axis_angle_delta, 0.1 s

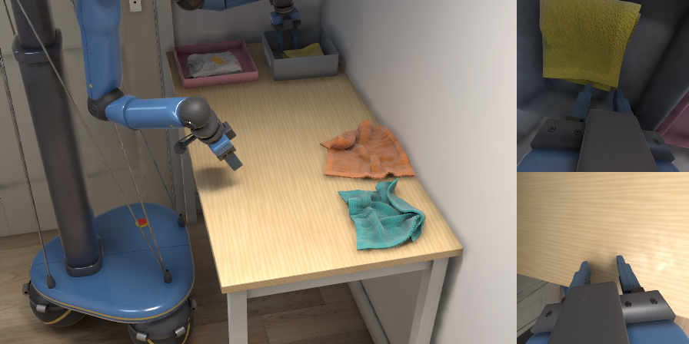R 348 -334 80, 41 32 -86, 30 -93 -21, 50. L 660 349 46, 13 0 -99, -99 -1 -13, 42. Base. Camera 147 -1751 1093, 15 79 -60, 98 -19 0

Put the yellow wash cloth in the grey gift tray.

right position: 0.0 0.0 0.0
left position: 0.2 0.1 -1.3; rotation: 0.26 -0.94 0.21 0.1
base: 0.0 0.0 0.0
